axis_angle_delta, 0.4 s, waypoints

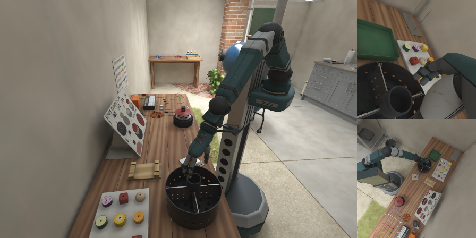R -8 -674 1039, 0 0 -100, -13 -99 0, 85, tips 15 -3 124, 24 97 126, 6 97 126. Base. Camera 222 -1064 1488, -56 67 -48, 76 65 2

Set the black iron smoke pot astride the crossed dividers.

position: 0.8 7.7 5.5; rotation: 0.16 -0.38 -0.91 0.8; thumb: 0.0 0.0 0.1; index: 0.0 0.0 0.0; middle: 0.0 0.0 0.0
base: 0.0 0.0 0.1
